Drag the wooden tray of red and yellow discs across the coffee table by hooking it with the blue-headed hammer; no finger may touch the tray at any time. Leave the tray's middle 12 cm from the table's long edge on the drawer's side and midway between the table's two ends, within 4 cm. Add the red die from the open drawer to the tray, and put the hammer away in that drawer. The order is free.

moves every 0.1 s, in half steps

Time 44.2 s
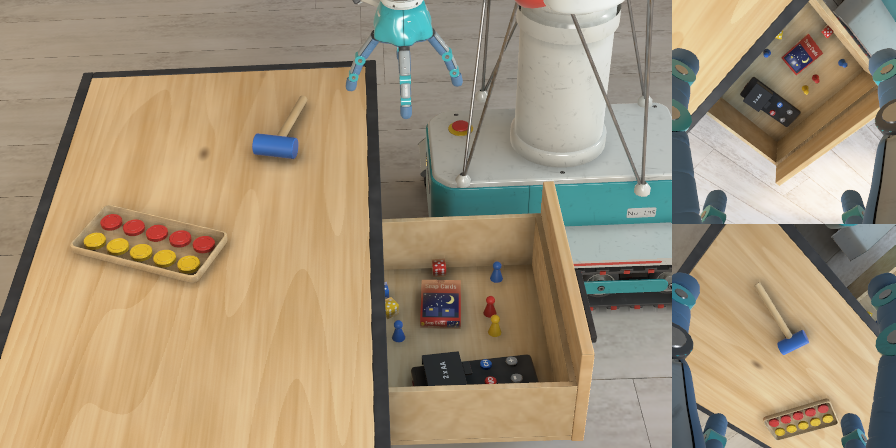C539 R479693662500600500499500400126t500427623i572500623m500572623r428500623e480648734 L509710582501600500501500600126t500573623i573500623m500427623r427500623e556641529

R502498501 L502498501t500499500i499500500m500501500r501500500
R500498518 Lt500491500i491500500m500509500r509500500
R501496545 Lt500488500i488500500m500512500r512500500
R503496574 L500496500t500489500i489500500m500511500r511500500
R503498597 Lt500492500i489500500m500511500r511500500
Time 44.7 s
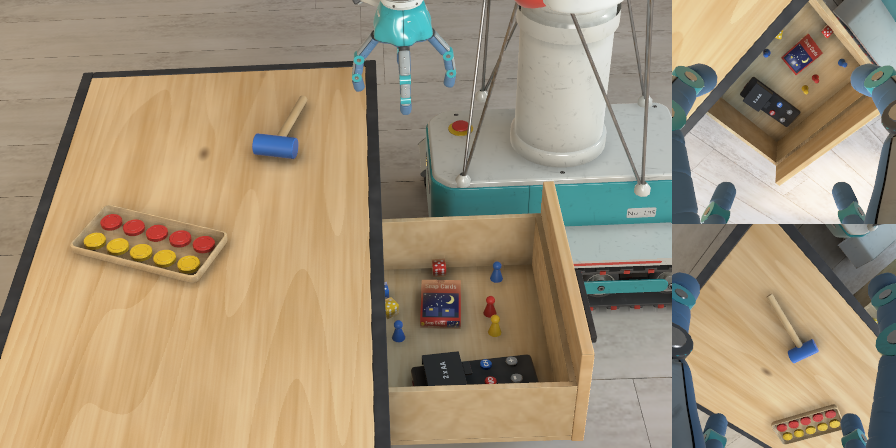C539 R479693674500600500499500400126t500427623i572500623m500572623r428500623e480648743 L509710582501600500501500600107t500560623i560500623m500440623r440500623e556641529

R503498607 Lt500494500i489500500m500511500r511500500
R502496609 Lt500495500i489500500m500511500r511500500
R502496609 Lt500495500i489500500m500511500r511500500
R503496607 Lt500494500i489500500m500511500r511500500
R504498590 Lt500492500i489500500m500511500r511500500
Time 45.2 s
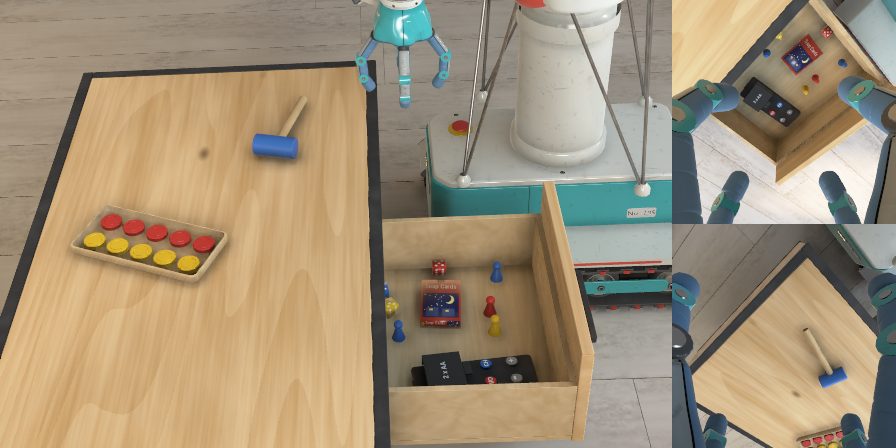C539 R480693703500600500499500400126t500427623i572500623m500572623r428500623e484650772 L509710582501600500501500600082t500551624i544500624m500456624r456500624e556641529

R502498567 Lt500491500i489500500m500511500r511500500
R501498540e518492537 Lt500491500i495500500m500505500r505500500
Lt500491500i495500500m500505500r505500500
Lt500499499i497500499m500503499r503500499
Lt500492498i484500496m500515496r515500496
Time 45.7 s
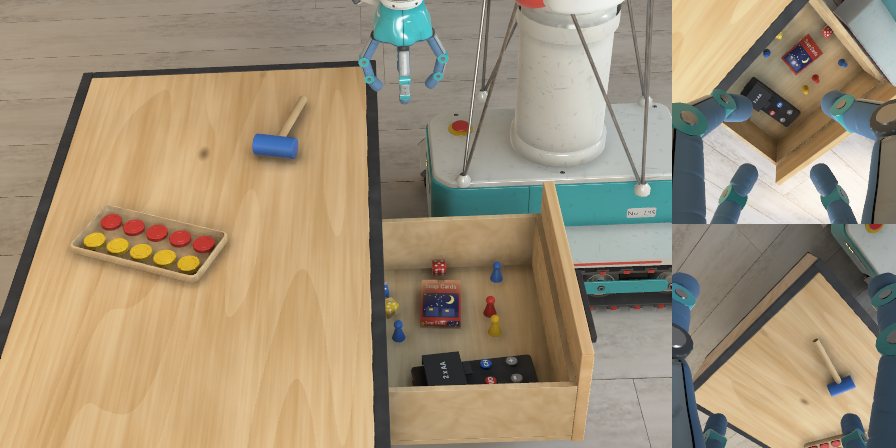C539 R480693710500600500499500400126t500427623i572500623m500572623r428500623e489649782 L509710582501600500501500600062t500541623i535500623m500465623r465500623e556641529

Lt500495500i499500500m500501500r501500500
hold
R502496501 Lt500498501
R502494501
Li501500500
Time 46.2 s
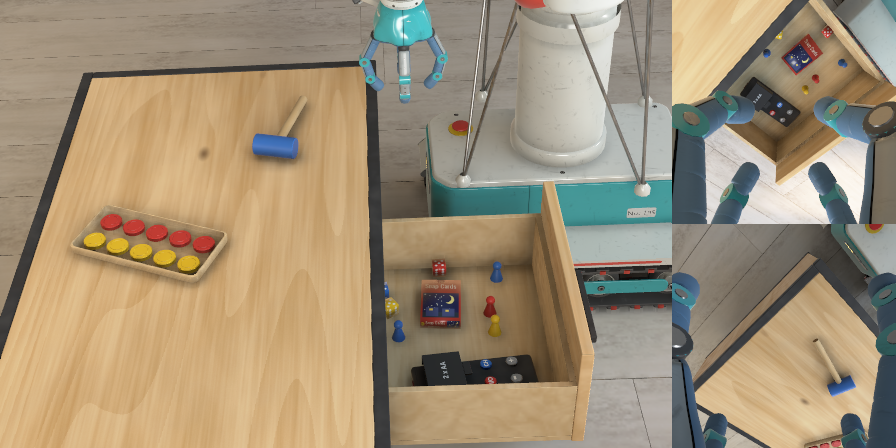C539 R480692710500600500499500400126t500427623i572500623m500572623r428500623e489649782 L509710582501600500501500600055t500534623i534500623m500466623r466500623e556641529

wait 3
L501498498
L496500498502498501500
L491504496504496502500e504514497
L486508493505496503500e507526494
L481512493507496503500e504534495
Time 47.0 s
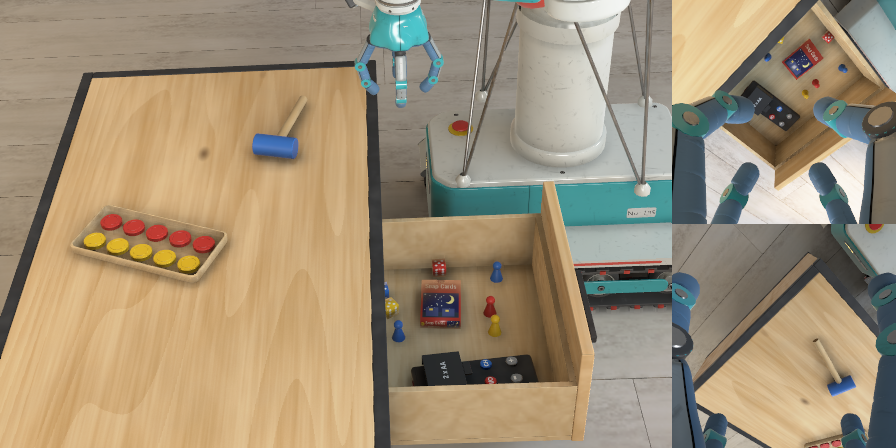C539 R480692710500600500499500400126t500427623i572500623m500572623r428500623e489649782 L507711581500600503499497600055t500534623i534500623m500466623r466500623e556644528

L476516495509494504500e502538496
L473520496512494503500e502546496
Re500500500 L470526499514494502500e501556498
L465532504516496503500e496560500
L462538511516498503500e487568505
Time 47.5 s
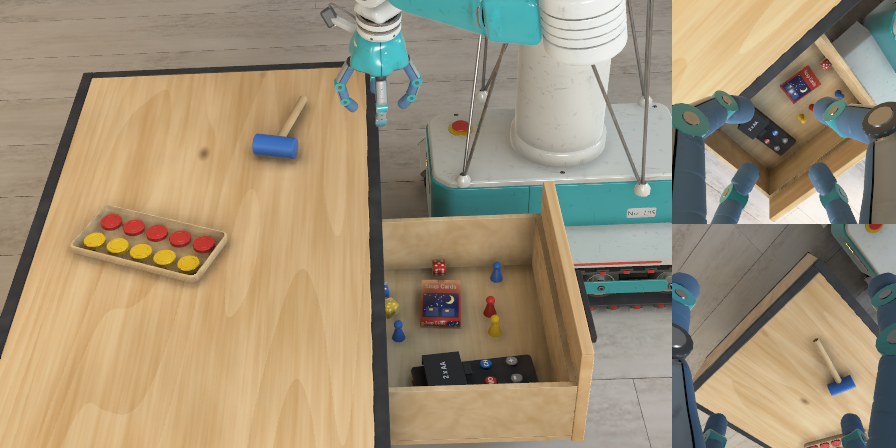C539 R480692710500600500499500400126t500427623i572500623m500572623r428500623e489649782 L499718581497599515495485599055t500534623i534500623m500466623r466500623e556658528

L459544522517500501500e475576510
L455550534517504501500
L454554547517510501500
L454554560518514500500
L456554574516518499500e436570536
